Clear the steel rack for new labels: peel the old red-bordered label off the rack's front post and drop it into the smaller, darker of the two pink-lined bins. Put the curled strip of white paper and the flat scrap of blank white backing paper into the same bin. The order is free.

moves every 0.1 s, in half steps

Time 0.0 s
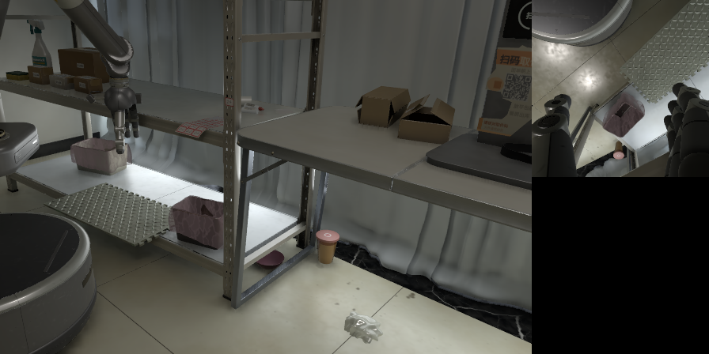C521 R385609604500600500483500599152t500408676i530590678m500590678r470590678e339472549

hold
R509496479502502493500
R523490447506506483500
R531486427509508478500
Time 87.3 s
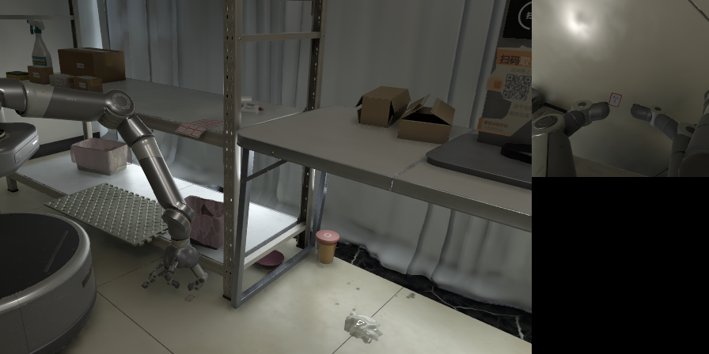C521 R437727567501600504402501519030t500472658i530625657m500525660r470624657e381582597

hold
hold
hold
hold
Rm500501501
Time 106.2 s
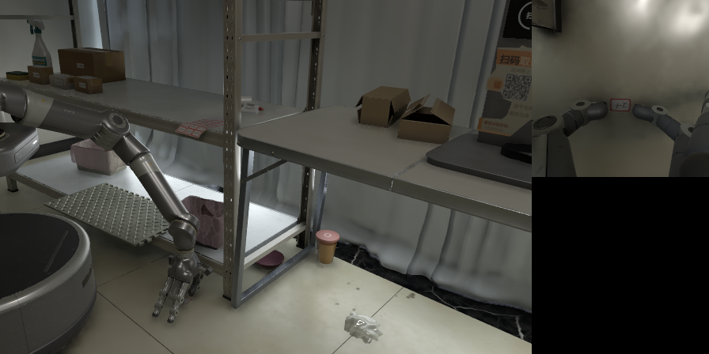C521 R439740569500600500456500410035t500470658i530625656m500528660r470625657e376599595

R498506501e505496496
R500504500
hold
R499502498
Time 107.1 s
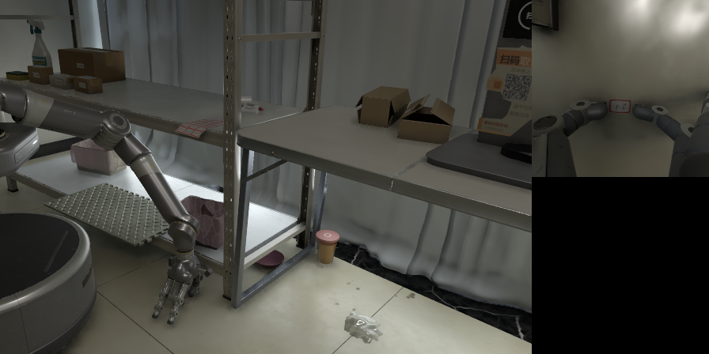C521 R439741569500600500456500410034t500470658i530625656m500528660r470625657e378598594

hold
Rm500501501
hold
hold
R500502500
hold
Rm500501502
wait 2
R500504500t500502499i500499501m500497499r500499501
Rt500508497i500495504m500487495r500496503
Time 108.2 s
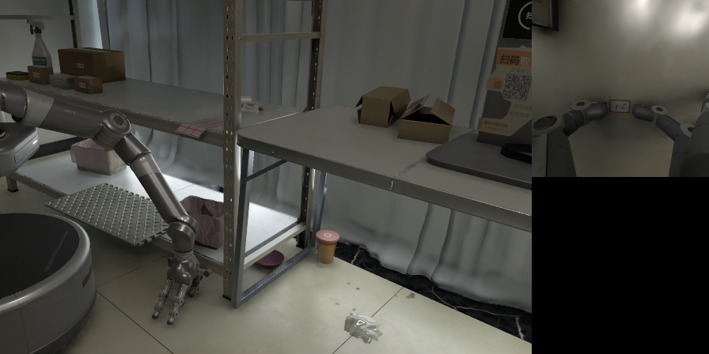C521 R439741569501600501456501410032t500471658i530625657m500526659r470625657e378598594

R500502500t500514494i500493506m500479490r500493506
Rt500514494i500493506m500480490r500493506
R501502502t500497502i500503498m500509505r500502498
R501504502i500504496
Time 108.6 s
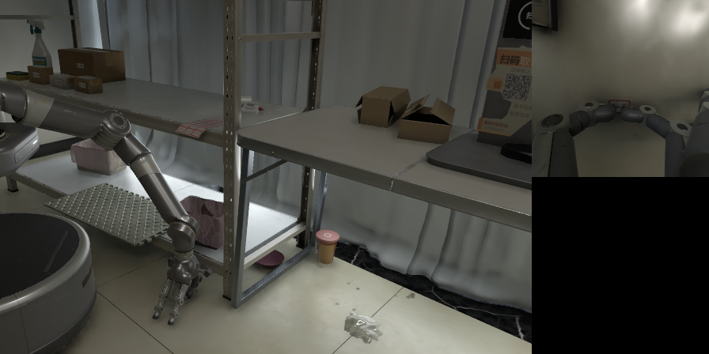C521 R439741569501600500456501410012t500480655i530623659m500515656r470623658e378598594

Rr500503497
Ri500503497r500502498
Rt500496502i500501499r500501499
Rm500503502
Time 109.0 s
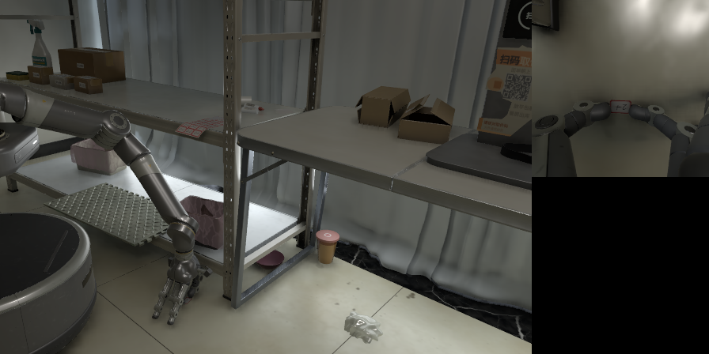C521 R439741569501600501456501410025t500474657i530625656m500522659r470625656e378598594

Ri500499501m500504503r500500501
R500504500
Rt500498502m500504503
Rm500505503
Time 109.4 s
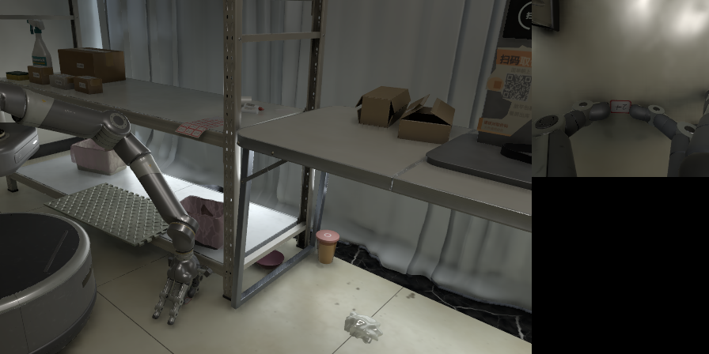C521 R439741569501600501456501410026t500474658i530625657m500523659r470624658e378598594

hold
hold
R499500498t500493502m500509503
Rm500510503
Rt500493501m500510502
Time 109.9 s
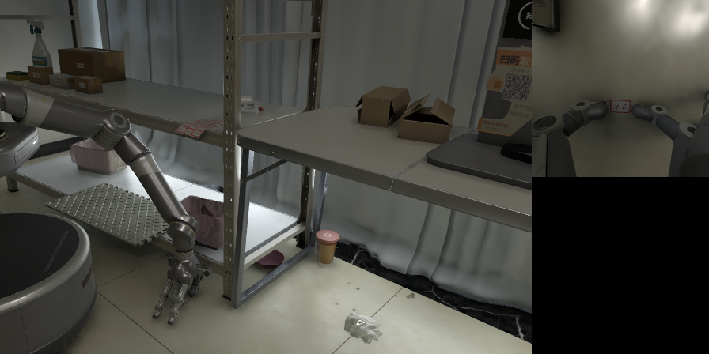C521 R439741569501600501456501410035t500469659i530625657m500528660r470624658e378598594

R497504499
Rt500497500
hold
Rt500499500m500504502
R496502495t500504499i500499501m500499500r500500499
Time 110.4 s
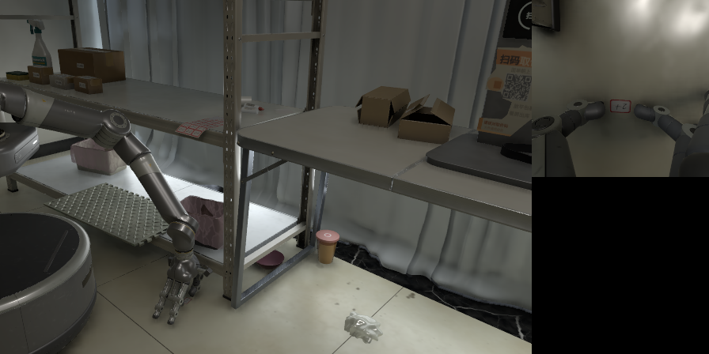C521 R439741569501600501456501410040t500466658i530625657m500530660r470624658e378598594

R494502489t500507498i500495505m500493498r500497502
R494504489t500510497i500493506m500488496r500494505
R497502491t500509497i500493506m500488495r500493506
R497504492t500498501i500504497m500504502r500506495
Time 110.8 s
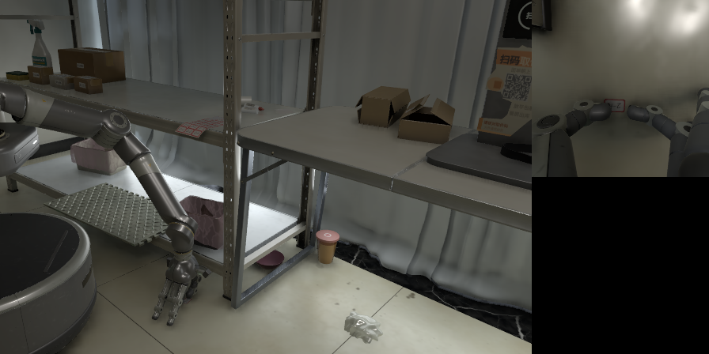C521 R438741567500600500456500410020t500476656i530619662m500519656r470617664e378598594

Ri500504496r500508493
Ri500506494r500508492
R500500500i500503497r500505495
Rt500497501m500503501r500502498
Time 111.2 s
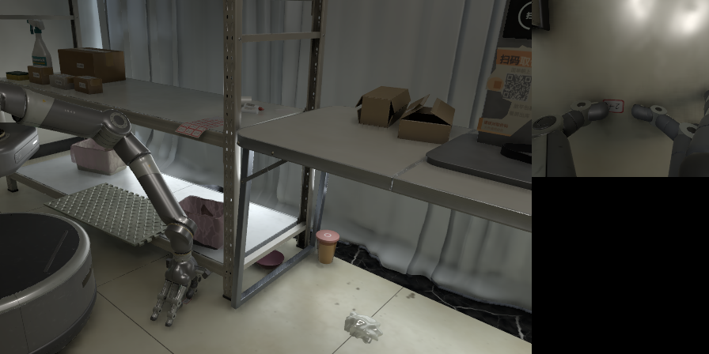C521 R438741567501600501456501410032t500471657i530624657m500526659r470623658e378598594

R501500502497500503500r500502498
R501500502493500505500t500498501r500503497
R501502504492500503500t500498501m500502501r500503497
R501502504492500503500m500500501r500503497
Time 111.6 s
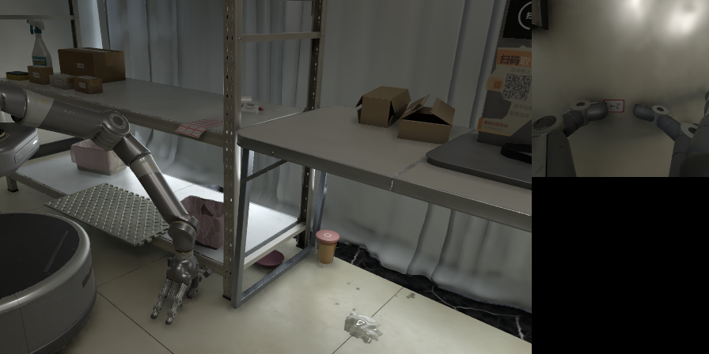C521 R438741567499600496456496410035t500470657i530625656m500529660r470623659e377599594

Rm500499500
hold
hold
R500494500506500498500t500489504m500508503
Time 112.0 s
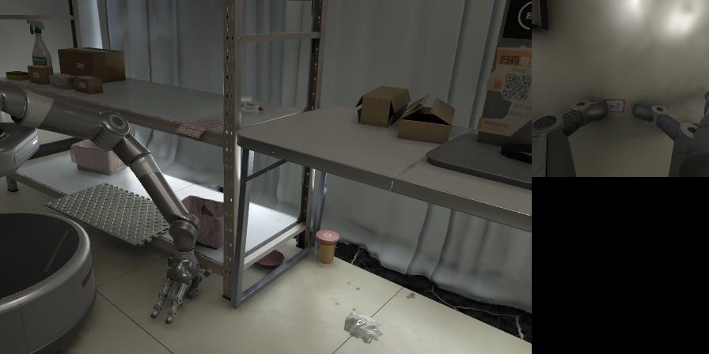C521 R438741567498600496456495410035t500470657i530625656m500528660r470623659e377599595

R500490500509500497500t500486505
R500492500506500498500t500490503m500507502
R500498500502500499500t500498501
hold
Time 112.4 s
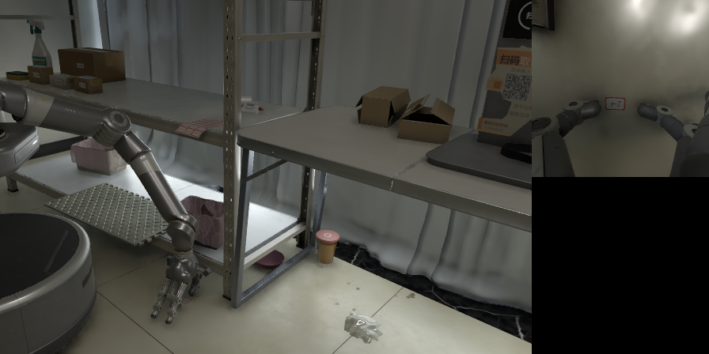C521 R438740567500600500456500410053t500459661i530625656m500536663r470622659e378597595

hold
hold
R499500498
R498502494498500501500
R497502492496500501500
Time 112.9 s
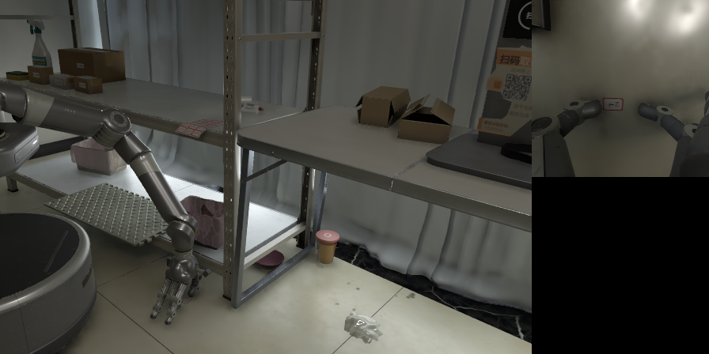C521 R437740566499600499456499410052t500460661i530625656m500536663r470622659e378597594

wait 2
Rt500501499
hold
R497502499t500501499
R497504497
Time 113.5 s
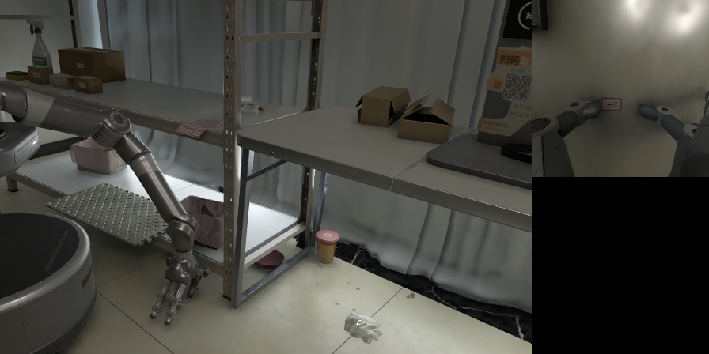C521 R437740566499600498456498410051t500461660i530625656m500536663r470622659e378597595

hold
R499502496
hold
Rt500501501
hold
R499502498
R499504496
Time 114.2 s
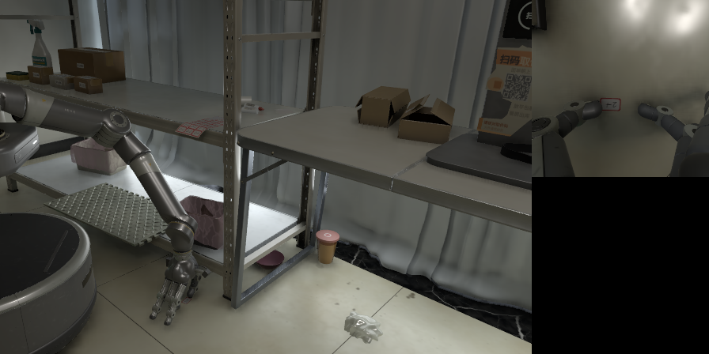C521 R437740565499600498456498410051t500461660i530625656m500536663r470622659e378597594

R496504495
hold
Rt500501501
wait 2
R500498500t500502499m500499498
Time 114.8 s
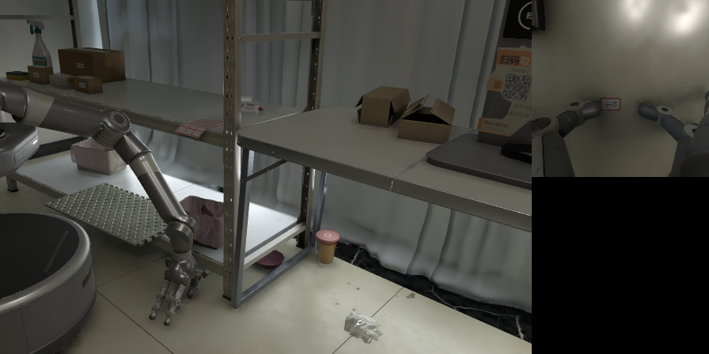C521 R437740565500600499456499410051t500461661i530625656m500536663r470622659e378597594

R501496502t500504497m500496497r500502498
R505498507502500499500t500504498i500498502m500494498r500501499
R506500511506500498500t500508497i500495505m500487496r500498502
R506500511t500501499i500500501m500497499r500503497
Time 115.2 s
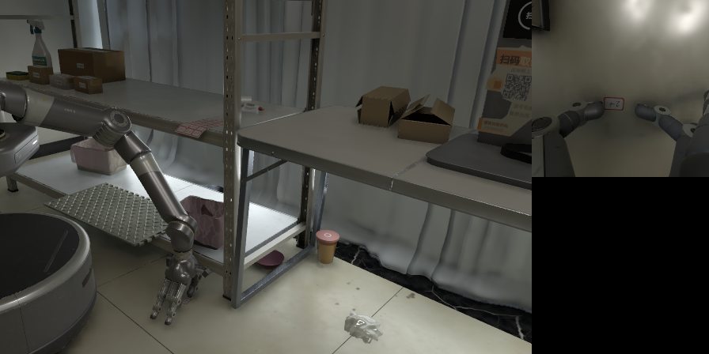C521 R437740566500600500456500410040t500466658i530623658m500529660r470621661e378596594

R505502509t500501500i500501499m500498500
R503502509t500503500m500500501
R502502506t500506499i500499501m500494498r500501499
R501502504t500504500i500503497m500497500r500504497
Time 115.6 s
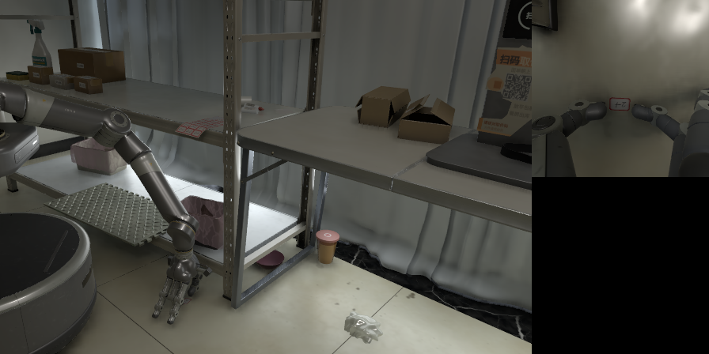C521 R438740568500600501456501410033t500469657i530621660m500526659r470621661e378597594

Rt500503499i500503497m500496499r500503497
Rt500508498i500499500m500489496r500500499
Rt500500501i500503497m500499500r500502498
Rt500504499i500502498m500494498r500498502
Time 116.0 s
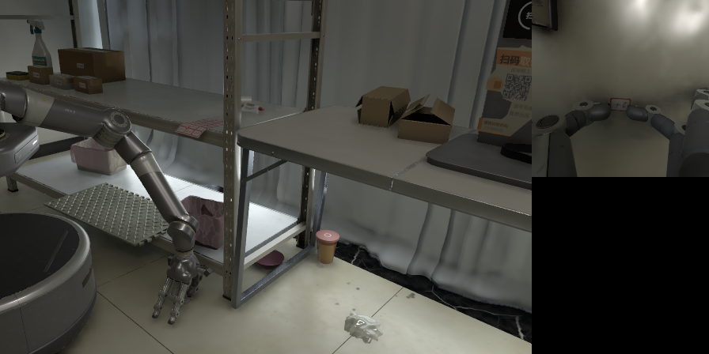C521 R438740568500600501456501410020t500475657i530618663m500518657r470622659e378597594

Rt500499501i500506494m500507503r500503498
Rt500499501i500506494
hold
Rt500496500m500505501
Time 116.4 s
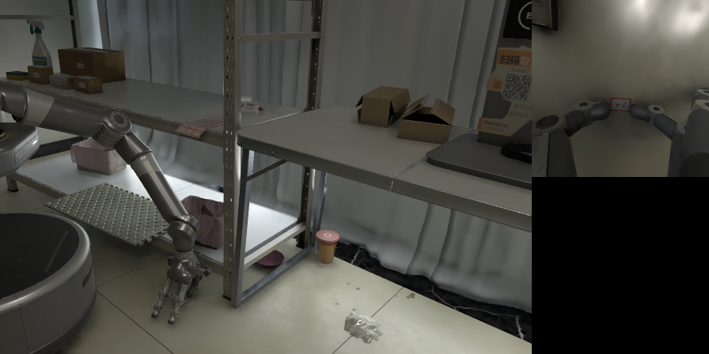C521 R438740568500600501456501410026t500474658i530619662m500524660r470625657e378597594

Rt500497500
R499500498
hold
hold
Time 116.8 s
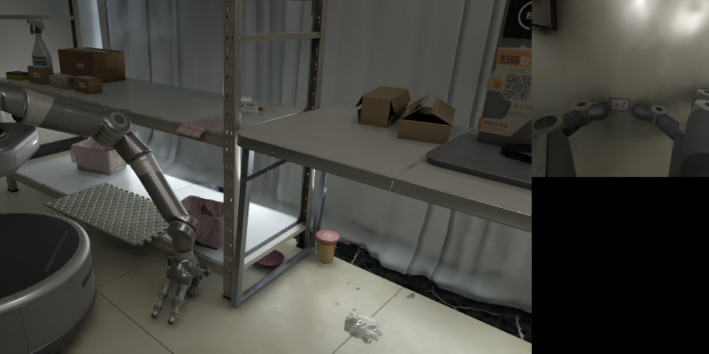C521 R438740568500600501456501410032t500471658i530619662m500527660r470625657e378597594

hold
R500502500
R501504502
R503504501502500499500
R503504501i500506494
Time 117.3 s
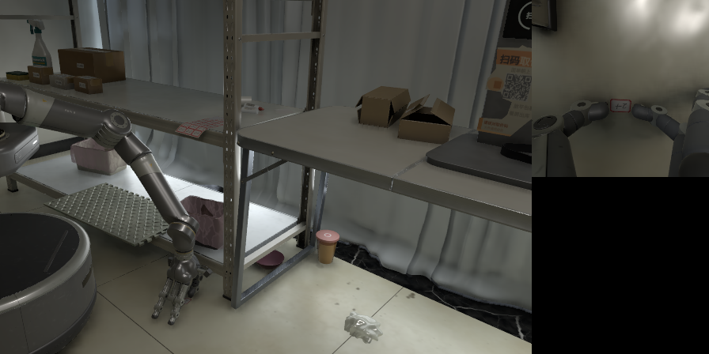C521 R439741568500600501456501410032t500471658i530620661m500527660r470625657e378598594

Ri500506494
Ri500506494
Ri500506494
Ri500507493
hold
R498502501i500507493
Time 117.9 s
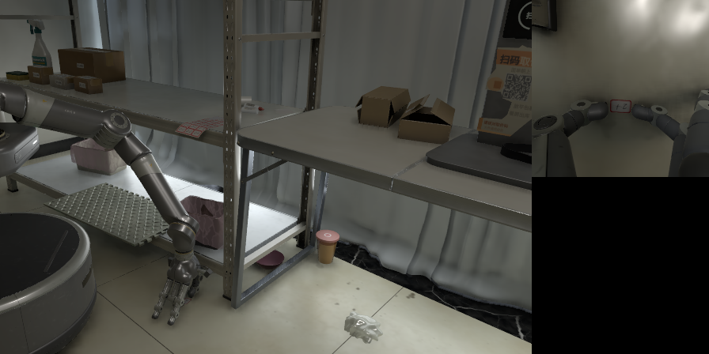C521 R439741568500600501456501410033t500471658i530622659m500527660r470625657e378598593

R498504501i500506493m500500501
Ri500504496
Ri500502498
Ri500501499
Rm500501502
Rt500504500i500502498m500497501
Rt500505500m500496501
hold
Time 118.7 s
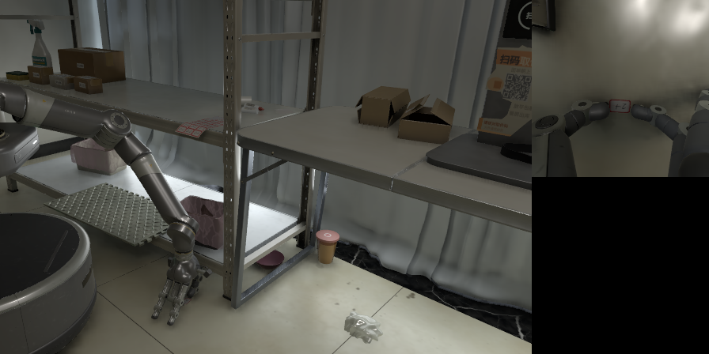C521 R438741568500600501456501410028t500473658i530622659m500525660r470625657e378598593

Rt500503500m500496500
Rt500503500m500495500
hold
Rt500503500m500496500
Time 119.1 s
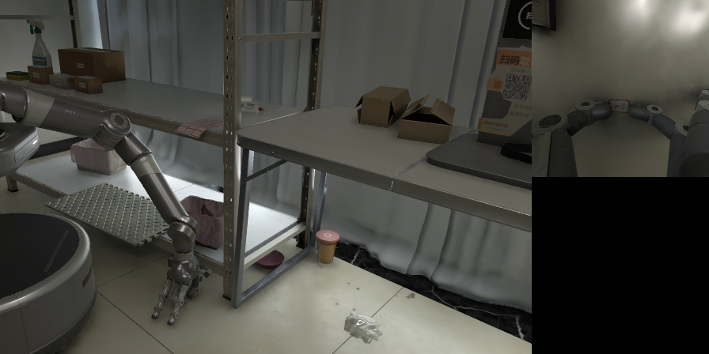C521 R438741568500600501456501410021t500477658i530622659m500521659r470625657e378598593

Rt500503500m500496501
Rt500503500m500496501
Rt500503500m500501500
R501504502t500504500
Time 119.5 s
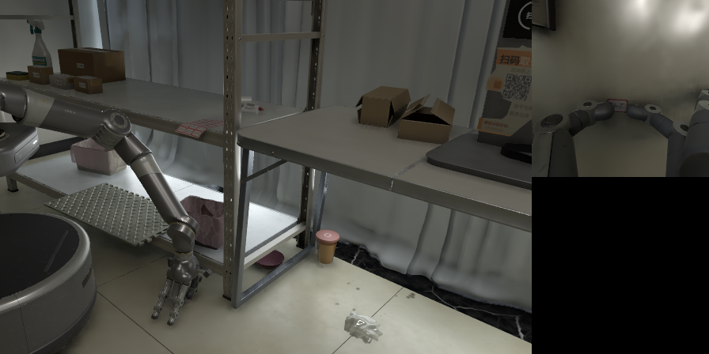C521 R438741568500600501456501410016t500479658i530622659m500519660r470625657e378598593

Rt500504500
hold
Rt500503500
Rt500503500
hold
Rt500503501
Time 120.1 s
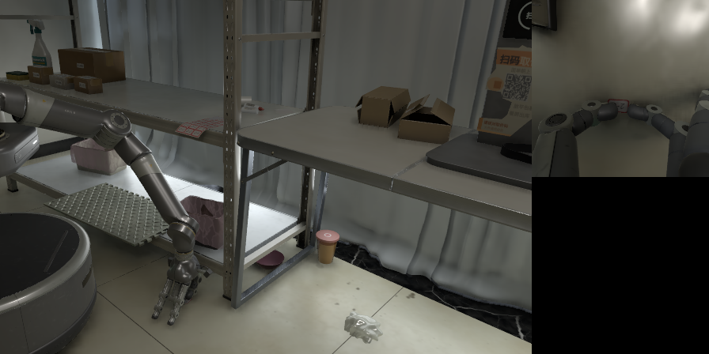C521 R439741568500600501456501410011t500485658i530622659m500520659r470625657e378598593

hold
Rt500503501
Rt500503500
Rt500503500
Rt500503500
hold
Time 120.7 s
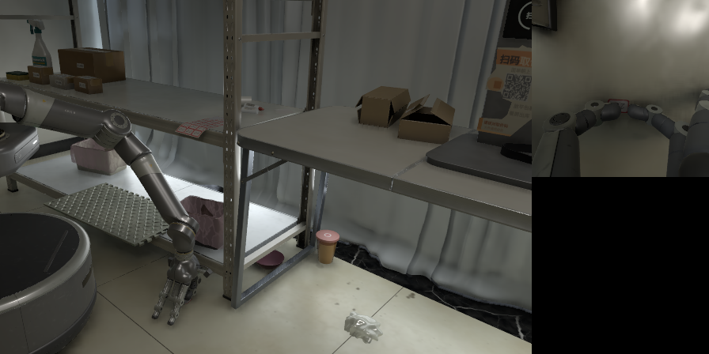C521 R439741569500600501456501410007t500489657i530622659m500520659r470625657e379598593

Rt500498500i500502498m500499500
Rt500498500i500500499m500498500r500497502
Ri500499501r500496503
Ri500499501r500496503
Ri500499501r500494505
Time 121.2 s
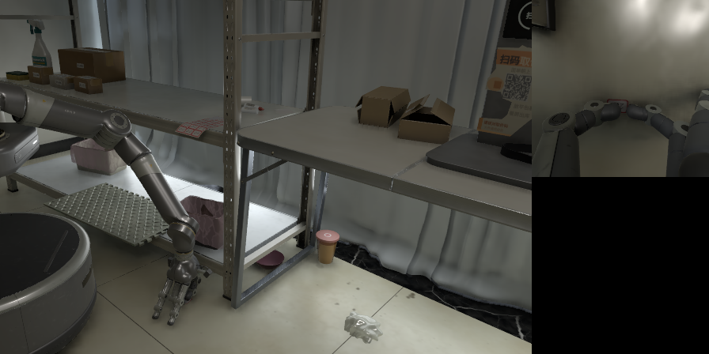C521 R438741568500600501456501410007t500488657i530622660m500519659r470621660e378598593

hold
R501502502i500501499r500496503
R501500502t500496500m500501500r500498502
R501496502t500490501i500504496m500503500r500502499
R502496506503500497500t500487501i500505495m500505501r500504497
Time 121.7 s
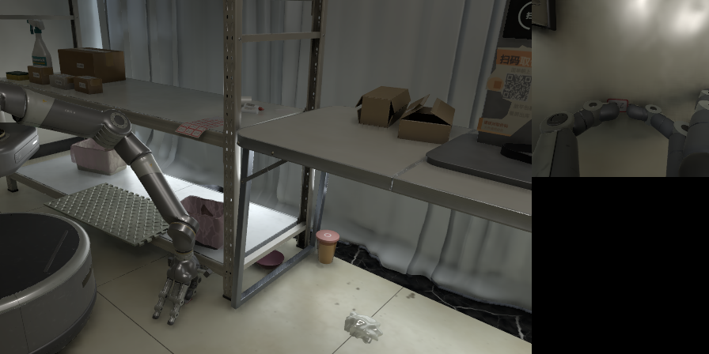C521 R438741568500600501456501410011t500485657i530622660m500520659r470621660e378597594

R505500507505500496500i500504496r500504496
Ri500504496r500502498
Ri500502498
Ri500503498r500502498
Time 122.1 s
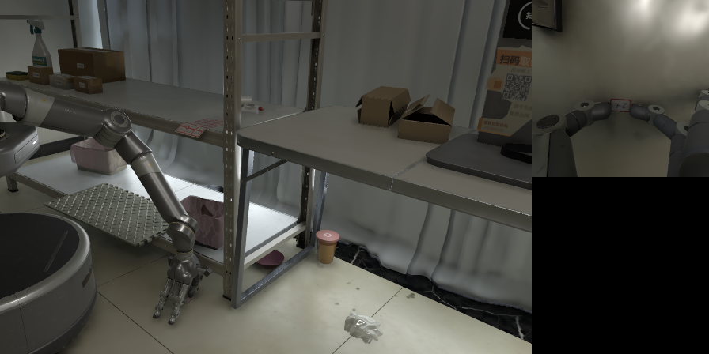C521 R439741569502600503456503410025t500475658i530622659m500523660r470623659e379597594

Rt500499500i500503497
Ri500503497r500503497
R500500500i500501499
Rt500498500m500502500
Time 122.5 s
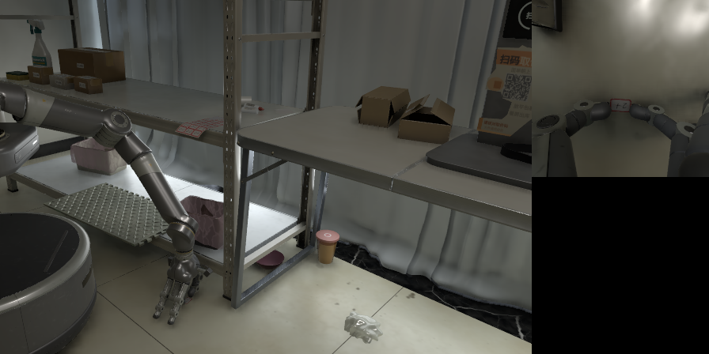C521 R439741569502600503456503410025t500474658i530625657m500523660r470623659e379597594

R500500500502500499500r500504496
R499500498
Rr500504495
hold
Rr500505495
Rr500505494
Rr500505494
R500502500500500500500r500506494
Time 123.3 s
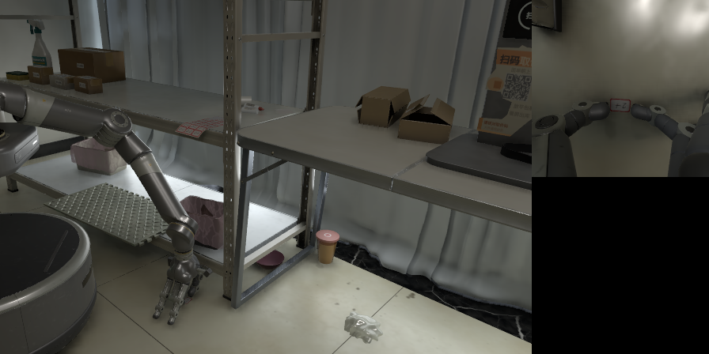C521 R439741569502600503456504410029t500473658i530625657m500525660r470624658e379597593

R500504500
R500504500498500501500r500506493
R500504500r500502497
Rr500501499
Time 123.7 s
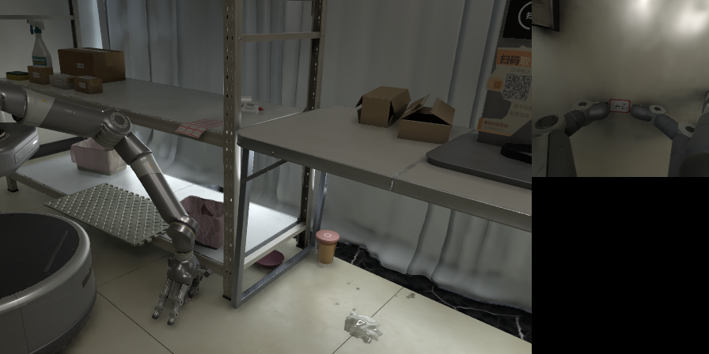C521 R439741569501600502456502410028t500473658i530625657m500524659r470625657e379597593

hold
hold
R500502500500500500500r500501499
R501502502498500501500m500502502
hold
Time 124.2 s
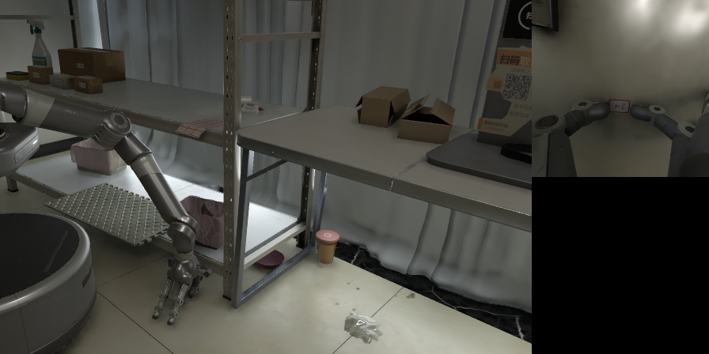C521 R439741569501600501456501410028t500473658i530625657m500524659r470624658e378598594

hold
R500502500m500502502
hold
Rt500504500m500497501r500501499
Rt500505500m500496501
Rm500495500
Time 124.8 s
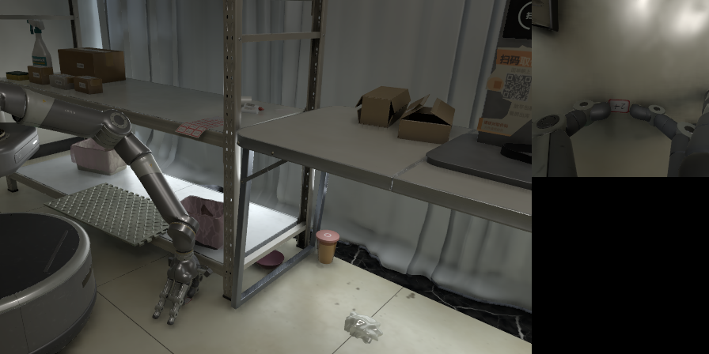C521 R439741569501600501456501410025t500475658i530625657m500523660r470623659e378598594

Rt500504500m500495500
Rm500495500
Rt500503500m500500501
Rt500503500
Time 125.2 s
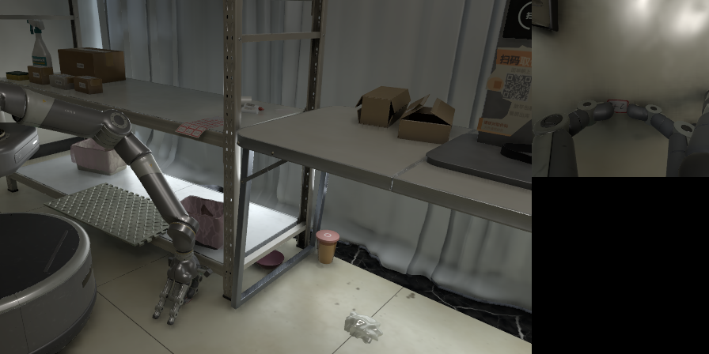C521 R439741569501600501456501410017t500479658i530625657m500519660r470623659e378598594

Rt500503500
Rt500503500
Rt500503500m500501500
Rt500504500
hold
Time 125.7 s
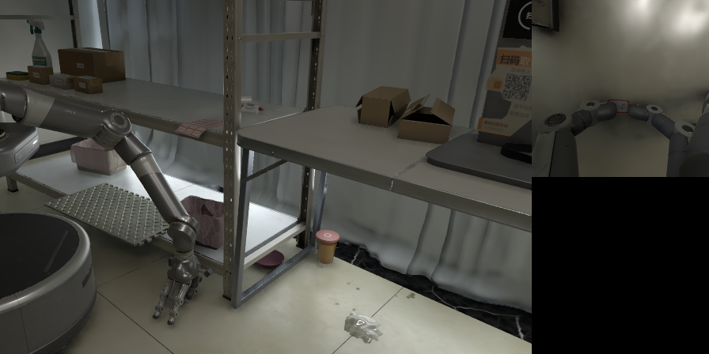C521 R439741569501600501456501410013t500484658i530625657m500521660r470623659e378598594

Rt500503500
Rt500503500
hold
Rt500503500
hold
Rt500503501
hold
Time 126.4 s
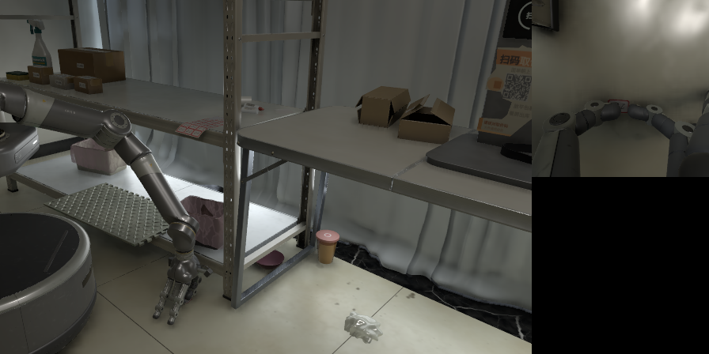C521 R439741569501600501456501410009t500488657i530625657m500521659r470623659e378598594

Rt500503500
Rt500498500i500498502m500498500r500501499
Ri500495504r500499501
Rt500498500i500494505r500498502
Ri500495504
Ri500495504r500498502
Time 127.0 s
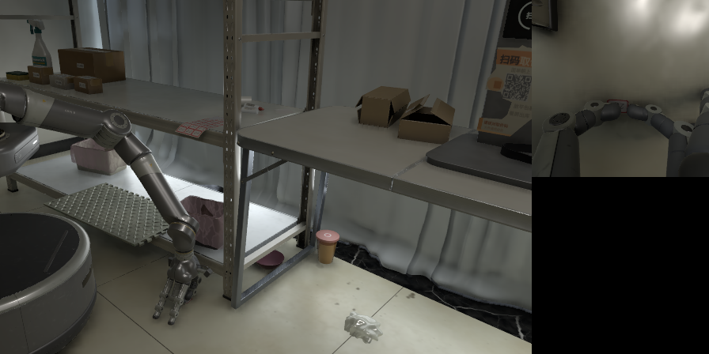C521 R439741569500600501456501410007t500488657i530621660m500519660r470622660e378598594

Ri500495504
Ri500495504
Rr500501499
R501498502t500496500i500498502m500501500
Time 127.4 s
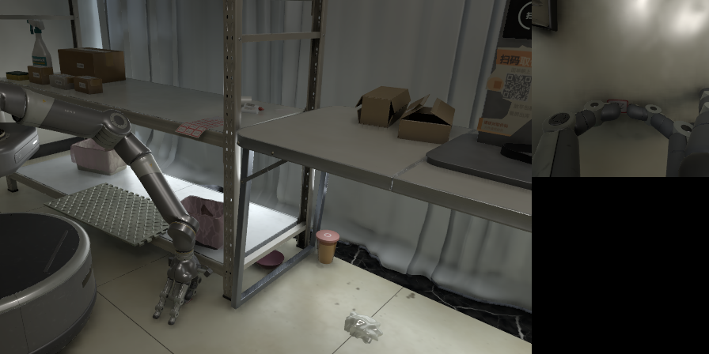C521 R439741569500600500456500410007t500488657i530620661m500519660r470621660e378598594

R501496502t500489500i500502498m500504500r500505496
R502496506t500485501i500505496m500506500r500503497
R505498507r500503497
Rt500493500
